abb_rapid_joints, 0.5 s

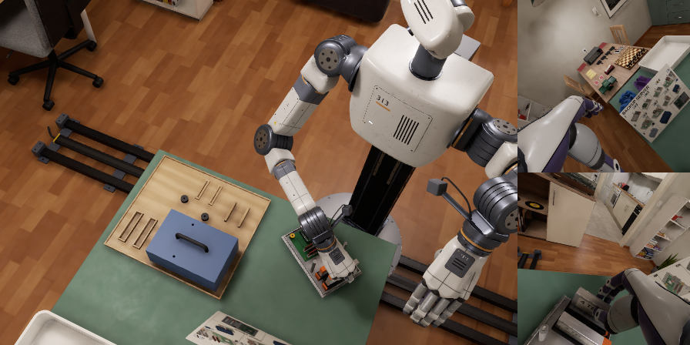R joints 27 15 -57 100 50 -65 -14, 387 90 104, -15 10 -98, 28 96 5, 9, tips 18 34 124, 24 59 125, 6 57 124, -10 43 56, -22 42 50. L joints 109 54 -66 104 82 -102 47, 523 259 602, 0 0 -100, -100 0 0, 96, tips 15 12 123, 21 -106 124, 4 -106 125, -13 -107 122, -28 -104 102. Torso joints 782. Base. Camera 954 171 1487, -42 -30 -86, -62 79 3
T_ROB_R: MoveAbsJ [26.7,15.5,-56.8,100.4,49.8,-64.7,-13.7], vmax, fine, tool0;
T_ROB_R: g_MoveTo 8.6;
T_ROB_R: Set_thumb [18.5,34.5,123.7];
T_ROB_R: Set_index [23.8,58.8,125.1];
T_ROB_R: Set_middle [6.0,57.5,124.4];
T_ROB_R: Set_ring [-10.0,43.0,56.1];
T_ROB_R: Set_little [-21.9,41.9,50.5];
T_ROB_L: MoveAbsJ [108.9,53.9,-65.8,103.6,81.8,-101.6,46.6], vmax, fine, tool0;
T_ROB_L: g_MoveTo 96.0;
T_ROB_L: Set_thumb [15.1,12.0,123.1];
T_ROB_L: Set_index [21.1,-105.7,124.2];
T_ROB_L: Set_middle [4.0,-106.2,125.3];
T_ROB_L: Set_ring [-12.5,-106.9,121.6];
T_ROB_L: Set_little [-28.1,-104.4,102.2];
Set_torso [782.2];
Set_base [0.0,0.0,0.0];

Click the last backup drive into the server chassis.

T_ROB_R: MoveAbsJ [26.9,15.4,-56.0,98.5,53.5,-64.3,-15.8], vmax, fine, tool0;
T_ROB_R: g_MoveTo 0.0;
T_ROB_R: Set_thumb [19.7,66.1,108.9];
T_ROB_R: Set_index [20.7,42.4,118.3];
T_ROB_R: Set_middle [5.2,43.6,117.3];
T_ROB_R: Set_ring [-10.1,43.2,56.0];
T_ROB_R: Set_little [-21.6,41.9,50.4];
T_ROB_L: MoveAbsJ [108.9,53.9,-65.7,103.7,81.8,-101.6,46.7], vmax, fine, tool0;
Set_base [-0.1,0.1,0.0];
